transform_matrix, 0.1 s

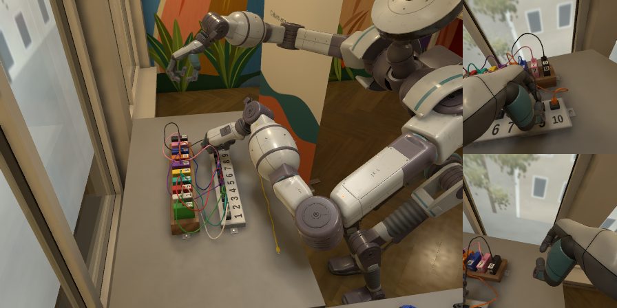R 807 -356 240, 12 37 -92, 98 -16 6, 6, tips 24 39 133, 26 77 136, 9 54 92. L 706 -142 50, 11 -36 -93, -98 -17 -5, 0, tips 24 -44 133, 27 -69 136, 9 -56 79. Base. Camera 811 942 880, -12 -78 -61, -99 15 0
right matrix: 0.130 0.985 0.116 0.807 0.916 -0.164 0.366 -0.356 0.380 0.059 -0.923 0.240; gripper: 0.006; thumb: 0.024 0.039 0.133; index: 0.026 0.077 0.136; middle: 0.009 0.054 0.092
left matrix: 0.134 -0.985 0.111 0.706 -0.920 -0.165 -0.356 -0.142 0.369 -0.054 -0.928 0.050; gripper: 0.000; thumb: 0.024 -0.044 0.133; index: 0.027 -0.069 0.136; middle: 0.009 -0.056 0.079
base: 0.000 0.000 0.000

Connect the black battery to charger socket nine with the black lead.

right thumb: 0.024 0.038 0.133
left matrix: 0.136 -0.985 0.107 0.707 -0.918 -0.165 -0.359 -0.141 0.372 -0.049 -0.927 0.060; thumb: 0.024 -0.041 0.133; index: 0.027 -0.072 0.135
